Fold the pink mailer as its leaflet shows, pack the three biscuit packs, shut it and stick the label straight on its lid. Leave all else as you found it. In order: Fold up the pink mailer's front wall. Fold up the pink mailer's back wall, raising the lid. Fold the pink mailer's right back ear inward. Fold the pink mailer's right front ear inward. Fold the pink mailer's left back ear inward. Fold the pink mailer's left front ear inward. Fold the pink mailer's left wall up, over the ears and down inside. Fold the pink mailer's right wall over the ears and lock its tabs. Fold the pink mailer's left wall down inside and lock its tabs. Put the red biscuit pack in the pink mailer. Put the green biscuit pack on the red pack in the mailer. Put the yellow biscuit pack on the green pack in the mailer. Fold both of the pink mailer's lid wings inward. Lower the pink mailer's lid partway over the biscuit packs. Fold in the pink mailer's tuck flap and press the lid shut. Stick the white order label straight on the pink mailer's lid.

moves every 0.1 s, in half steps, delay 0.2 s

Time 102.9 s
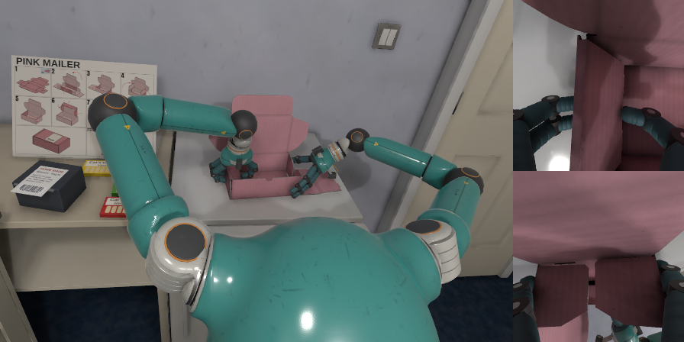C534 R544652475420560491511500401126t500415640i512576646m488581642e649619433 L498652465492594534597500524043t500534631i512473630m488474631e437584413

L493506497m500502500
L493506497t500493498i500504499m500503499
L493504500t500490497i500507498m500505497
L493502500t500493498i500505498m500503498
L494502499t500493498i500506499m500507498
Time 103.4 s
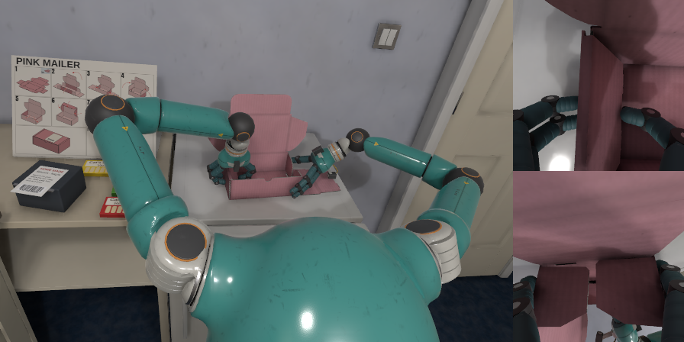C534 R544652475420560491511500401126t500415640i512576646m488581642e649619433 L497654464492594533597500524038t500532630i512474630m488478630e436585413

L494500499i500505499
L496500498t500494498m500507498
L497500500t500494498i500505499m500508498
Lt500493498i500505499m500508498
L500502500t500493498i500505499m500508498
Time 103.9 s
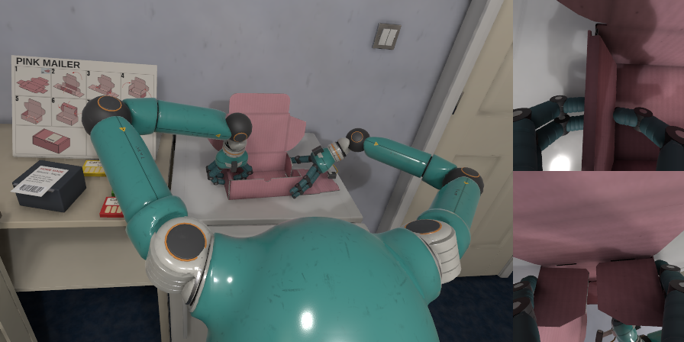C534 R544652475420560491511500401126t500416640i512576646m488581642e649619433 L495654464492594533597500524024t500524628i512482628m488483629e435585412

Lt500493498i500506499m500509497
L500502500t500494498i500506499m500509497
Lt500494499i500506499m500509498
Rt500502501 Lt500493498i500507498m500510497
Lt500492498i500507498m500511497
